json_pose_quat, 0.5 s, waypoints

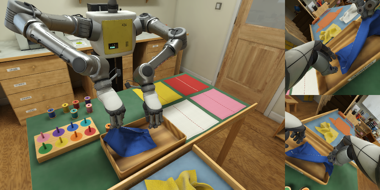R 713 -304 912, 0 0 -100, 100 4 0, 0, tips 18 45 134, 25 50 134, 8 54 135, -11 51 131. L 710 -140 838, -1 0 -100, -99 13 1, 27, tips 15 -29 134, 25 -72 136, 7 -72 135, -11 -73 131. Base. Camera 1156 -494 1360, -69 47 -55, 55 84 4
{"right": {"position": [0.713, -0.304, 0.912], "rotation": [0.001, 0.692, 0.722, 0.001], "gripper": 0.000, "thumb": [0.018, 0.045, 0.134], "index": [0.025, 0.050, 0.134], "middle": [0.008, 0.054, 0.135], "ring": [-0.011, 0.051, 0.131]}, "left": {"position": [0.710, -0.140, 0.838], "rotation": [0.001, 0.659, -0.752, -0.004], "gripper": 0.027, "thumb": [0.015, -0.029, 0.134], "index": [0.025, -0.072, 0.136], "middle": [0.007, -0.072, 0.135], "ring": [-0.011, -0.073, 0.131]}, "base": [0.000, 0.000, 0.000]}

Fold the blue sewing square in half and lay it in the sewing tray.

{"right": {"position": [0.714, -0.303, 0.906], "rotation": [0.000, 0.692, 0.722, -0.003], "thumb": [0.023, 0.085, 0.111], "index": [0.018, 0.029, 0.123], "middle": [0.005, 0.040, 0.128], "ring": [-0.011, 0.052, 0.131]}, "left": {"position": [0.708, -0.149, 0.799], "rotation": [0.002, 0.654, -0.757, -0.003], "thumb": [0.015, -0.029, 0.135], "ring": [-0.011, -0.072, 0.131]}}
